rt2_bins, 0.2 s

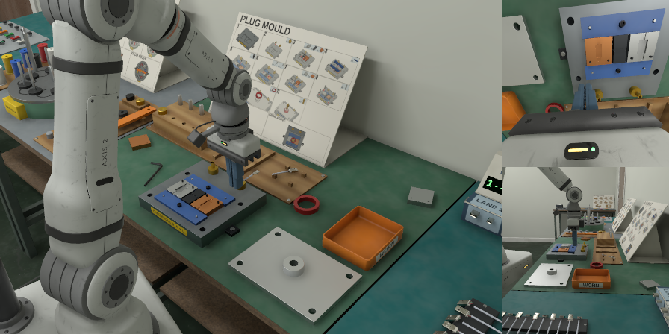R 417 168 78, 1 0 -100, -23 97 0, 2. Camera -23 -626 729, 43 71 -56, 84 -54 -4

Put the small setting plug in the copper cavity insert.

0 85 130 128 128 128 128 255
